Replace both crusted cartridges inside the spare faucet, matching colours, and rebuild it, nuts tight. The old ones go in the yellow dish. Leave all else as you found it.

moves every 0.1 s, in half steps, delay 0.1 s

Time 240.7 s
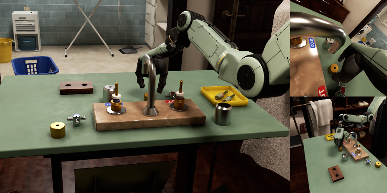C523 R509605522500600500417500556032t519520649i519592650m508552590r487548580e564563427

hold
R497520499
R496536502t500503500i500497500
R496542502t501504500i501496500
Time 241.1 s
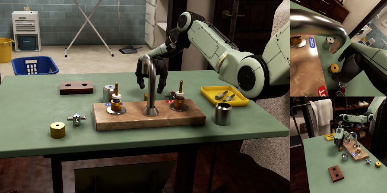C523 R509608523500600500417500556032t519520649i519592650m508552590r487548580e564563427

R496538502t501509499i501492499m500500497r500501498
R497528499t500502500i500497500m499500500r500501500
R497516499t500503500i500496500m500500501r500500501
Rt500502500i500496500
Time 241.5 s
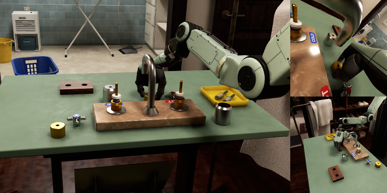C523 R509615523500600500417500556024t520526648i520586650m508552589r487549579e564563427

Rt500503500i500495500
Rt499500500i499500500
Rt500506499i501494499m500500499r500500499
Rt501512498i502487497m500499496r500500496
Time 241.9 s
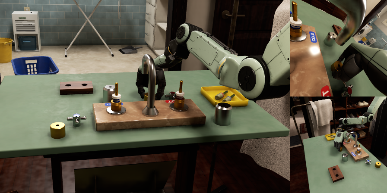C523 R509615523500600500417500556022t520527649i520584650m508552590r487548580e564563427

Rt502518496i503482495
Rt501517496m500500496r500500496
Rt501518496i502483496m500500496r500500497
Rm500500496r500500497
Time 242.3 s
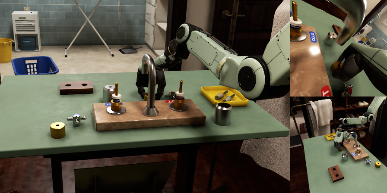C523 R509615523500600500417500556019t520529648i520582650m508552584r487548575e564563427

Rm500500496r500500497
Rm500500496r500501497
R499500498
Rm500500497r500501497
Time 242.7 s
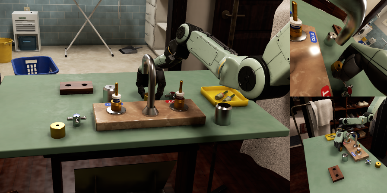C523 R509615523500600500417500556019t520529648i520583650m508552580r487549571e564563427

hold
Rm500501498r500501497
hold
R498486496
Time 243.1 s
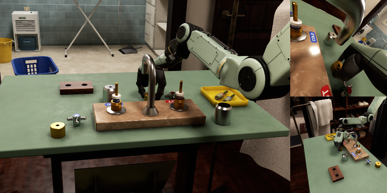C523 R509615523500600500417500556019t520529648i520583650m508553577r487550568e564563427

R498458496m500502498r500501499
R502438495
R505428488
R511428481
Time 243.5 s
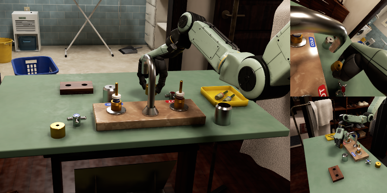C523 R510602522500600500417500556020t520529648i520582650m508555575r487551567e564563427

R520430472497504499500
R530436461497510499500
R540444449499518498500
R549452438499524498500
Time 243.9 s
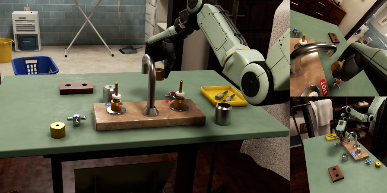C523 R517586514499600500422499563020t520529648i520583650m508555575r487551567e567567422

R555462430496522497500
R553476431496520497500
R549492438499518498500
R534502456498512496500
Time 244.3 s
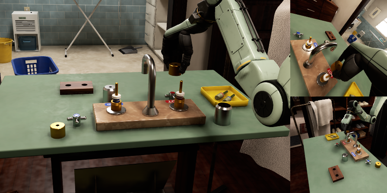C523 R530580499499600501433499574020t520529648i520582650m508555575r487551567e572574410

R513506480496506497500
R498506496
hold
hold
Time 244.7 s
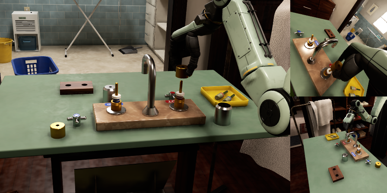C523 R532580497500600500435500576020t520529648i520582650m508555575r487551567e573575409

hold
hold
hold
R494504501
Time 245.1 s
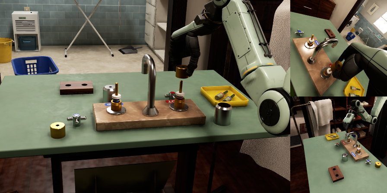C523 R532580497500600499435500576020t520529648i520582650m508555575r487551567e573575409

hold
hold
hold
R497524499
R497544499
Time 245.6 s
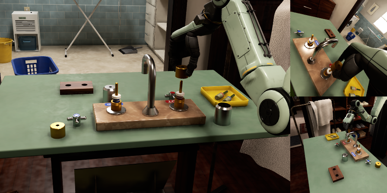C523 R532580497500600500435500576020t520529648i520582650m508555575r487551567e573575408

R495546498
R495538498
R496528500
R497518499
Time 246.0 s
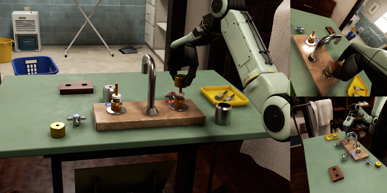C523 R532589497500600499435501576020t520529648i520582650m508555575r487551567e575577404

R497512499
R496512500
hold
hold
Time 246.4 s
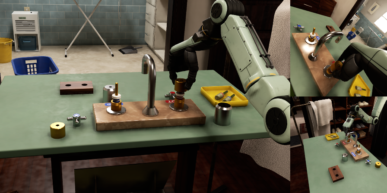C523 R532592497500600499435501576020t520529648i520582650m508555575r487551567e575577403

hold
R496526497t501525493i504475493m500499501
R496548497t501527492i504473492
R496542497t502528492i505472491
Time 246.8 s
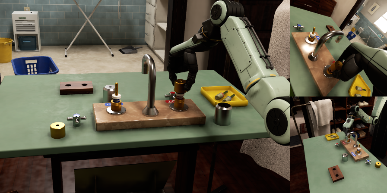C523 R532595497500600499435501576020t520529648i520582650m508554576r487551567e576578401

R496524500500506500500t502528492
R496512500500530500500
R496506497499556498500
R496506497501570497500
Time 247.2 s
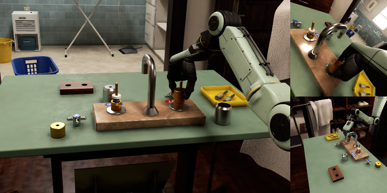C523 R532599497500600499448500586019t519530648i521582650m508554576r487551567e576579398

R496506497501572497500
R496506497499572498500
R495506498499558498500t502515496i501484496
Rt500501500i500498500
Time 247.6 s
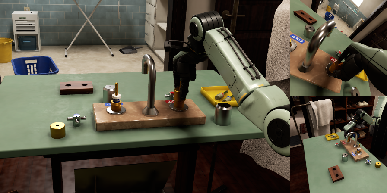C523 R532599497500600499499500600019t518530648i521582650m508554576r487551567e571579397

R496506497499502498500t500499500i500501500
hold
R489508510493496499500t500499500
R471512532480498501500i500500499
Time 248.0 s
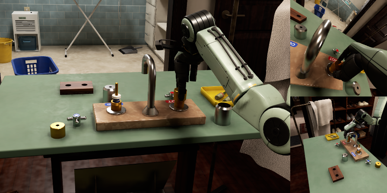C523 R532599497500600499504501600022t518528648i521585650m508554576r487551567e570578398

R464512549470498502500t501497500i500504500
R470516557466496499500t503498499i499508500m500497505r500498505
R492514555470496499500t502502499m500500507r500497508
R514508547479496502500t499505499m500501509r500497508
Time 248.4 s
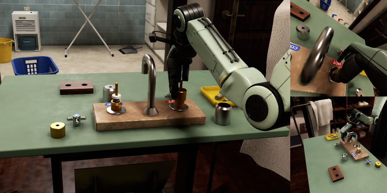C523 R526602505501597476501524597036t522515649i521590650m508552578r487550570e563569417

R532502533487496502500t496506499i499501500m500500508r500499507
R541500515496494500500t492505500m500500506
R543502497t489500500m500499504r500501503
R539506474500492500500t487494501
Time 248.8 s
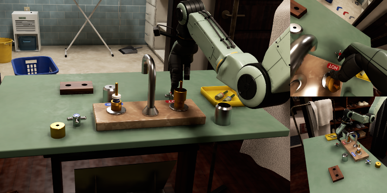C523 R532602512501595469499531595023t526529647i520592650m508552588r487548578e565567422

R523506460500492500500t490490501r500500501
R499504453500492500500t494488501
R481502456t499490501
R466504468499494498500t503493501
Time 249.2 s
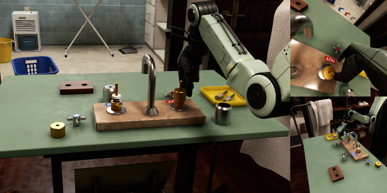C523 R537602504502595469494531595032t512521648i519592650m508552589r487548580e568571415

R458504483499494498500t505496501
R456504502500496500500t506500500
R458502519500496500500t506503500
R469502531500496500500t505506500
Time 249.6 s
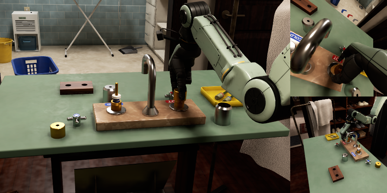C523 R528602501503595469490531594041t516512649i519592650m508552589r487548580e564570416

R485502541500496500500t503509500
R505502542500494500500t500511500
R525502537500494500500t497512499
R540502523500496500500t493509499
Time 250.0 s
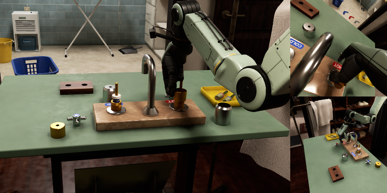C523 R526602509505595469487532594034t528519649i519592650m508552589r487548580e562566422

R546504504500494500500t489505499
R542508481500494500500t488497500
R527506464500494500500t490492501
R506504454500492500500t494489501
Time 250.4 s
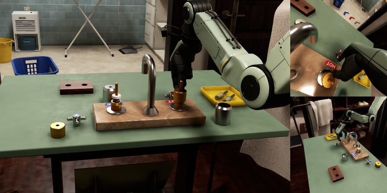C523 R535602509505595469484531594021t518532647i519592650m508552589r487548580e567569420

R489504454t499488501
R472504462499494498500t503489501
R459504476499494498500t506493501
R452504493499496498500t508497501
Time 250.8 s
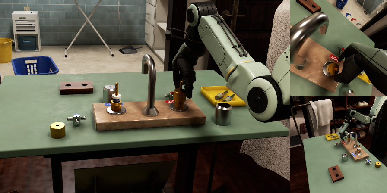C523 R533602501507595470479531593036t511517648i519592650m508552589r487548580e566571415

R454504511500496500500t509502501
R465502528500496500500t508505501
R482502540500496500500t505508500
R499502543500496500500t501510500
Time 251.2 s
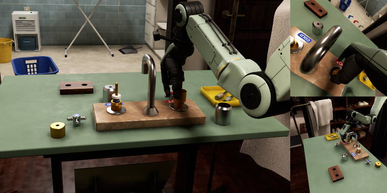C523 R524602504508595470476531592040t523512649i519592650m508552589r487548580e562567419

R519502538500496500500t497510499
R536502527500494500500t494507499
R545504509500494500500
R545506487500494500500t489497500
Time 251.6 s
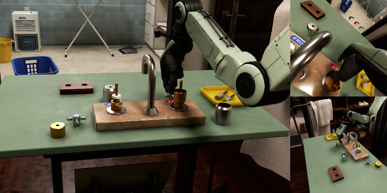C523 R528602511509595470473531591024t528529648i519592650m508552589r487548580e564566423

R533506468500494500500t489492501
R515508454500494500500t492487502
R494506452499494498500t497486502
R474504457499494498500t502489501
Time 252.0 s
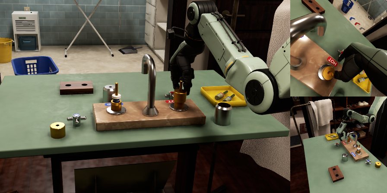C523 R535602505509595470470531590028t512524648i519592650m508552589r487548580e568570417

R462504472500494500500t505494501
R454504489500494500500t507498501
R455504504499496498500t506502500
R460502522499496498500t506506500
